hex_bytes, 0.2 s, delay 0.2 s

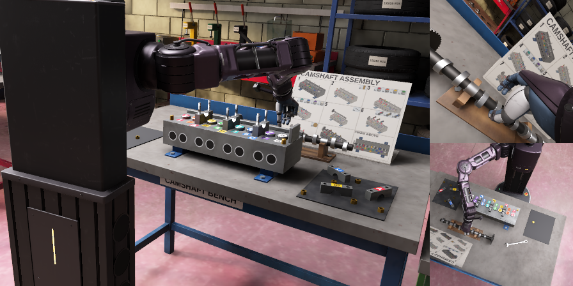R 259 355 1367, 4 100 -2, 52 0 85, 42, tips 13 12 104, 20 67 105, 6 66 105, -9 34 56, -18 33 50. Base. Camera 445, 2 31 95, 100 -5 0

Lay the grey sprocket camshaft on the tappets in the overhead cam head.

81080188A8008008008C17FF83F8008007BF8008017B5808800800800800800800800800800
